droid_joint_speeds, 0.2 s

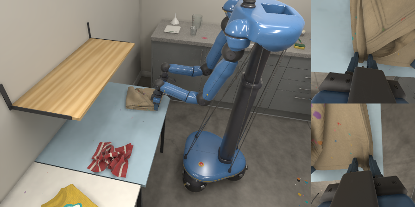R joints -12 10 89 4 -93 13, 502 -108 787, 7 8 -99, 0 -100 -8, 35. L joints -13 10 88 4 -93 14, 501 97 786, 7 -9 -99, -1 -100 9, 29. Torso joints 687. Base. Camera 255 1361 1851, 15 -77 -62, -98 -22 2

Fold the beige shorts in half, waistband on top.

[0.00, -0.02, 0.02, 0.06, 0.03, 0.00, 0.71, 0.02, 0.01, -0.01, 0.08, -0.02, -0.01, 0.74, 0.000, 0.000, 0.000, 0.00]
